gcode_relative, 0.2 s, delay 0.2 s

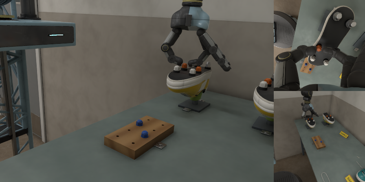R 548 347 953, 1 1 -100, 95 30 1, 15, tips 0 -21 158, 30 125 157, 0 18 160, -30 122 159. Camera 819 -349 1083, -52 80 -30, 83 55 6

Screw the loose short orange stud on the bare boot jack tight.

G91 G1 X0.0 Y-0.3 Z-0.1 A0.0 B0.0 C-0.4 S9.0
M100 (thumb) 0.0 4.0 -0.1
M100 (middle) 0.0 -3.9 0.0
